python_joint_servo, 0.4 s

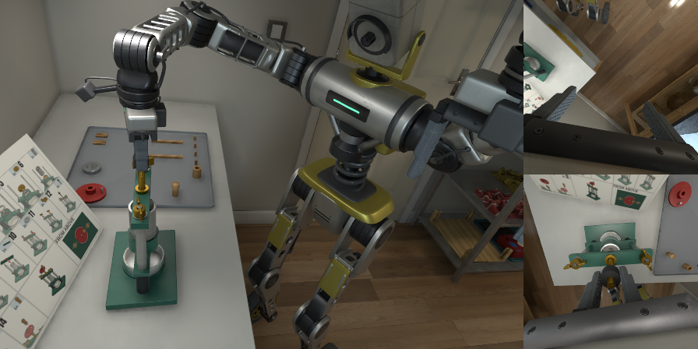R joints 111 25 -105 68 -71 92 63, 541 -154 327, 0 0 -100, -37 -93 0, 29. L joints -22 140 40 72 132 -108 17, 415 342 535, 0 0 -100, 0 100 0, 110. Torso joints 454. Base. Camera 813 385 739, -62 -53 -57, -72 67 17
right.servo_j([1.932, 0.430, -1.830, 1.186, -1.231, 1.602, 1.094])
right.gripper.move(0.029)
left.servo_j([-0.387, 2.439, 0.707, 1.255, 2.312, -1.892, 0.291])
left.gripper.move(0.110)
torso.move(0.454)
base.move(0.000, 0.000, 0.000)

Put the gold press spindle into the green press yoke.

right.servo_j([1.966, 0.421, -1.896, 1.191, -1.186, 1.573, 1.958])
right.gripper.move(0.023)
left.servo_j([-0.386, 2.440, 0.707, 1.256, 2.312, -1.892, 0.291])
